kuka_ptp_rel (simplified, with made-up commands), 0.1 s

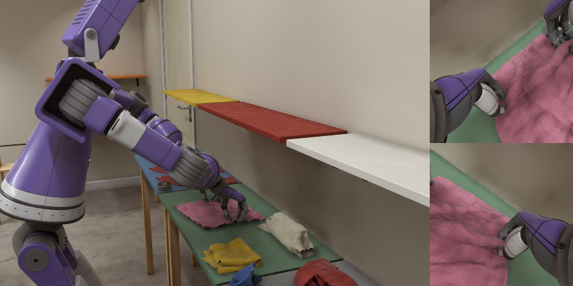R joints 71 12 -89 76 18 -67 83, 519 28 15, 0 0 -100, 100 -3 0, 13, tips 15 34 124, 21 61 125, 4 64 125, -13 58 122. L joints 87 50 -113 94 21 -37 85, 500 229 15, 0 0 -100, -100 7 0, 14, tips 15 -33 124, 21 -61 125, 4 -63 125, -13 -58 122. Torso joints 492. Base. Camera 18 -1287 605, 31 93 -22, 95 -32 -2

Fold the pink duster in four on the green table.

R: GRIP(15.6)
L: PTP_REL {A1 0.11, A2 0.46, A3 0.05, A4 0.55, A5 -0.38, A6 0.26, A7 -0.21}
L: GRIP(46.8)
L: SET_thumb({thumb_x 0.0, thumb_y 5.9, thumb_z -0.8})
L: SET_index({index_x 0.0, index_y -5.9, index_z -0.8})
L: SET_middle({middle_x 0.0, middle_y -1.7, middle_z -0.9})
L: SET_ring({ring_x 0.0, ring_y -4.9, ring_z -0.8})
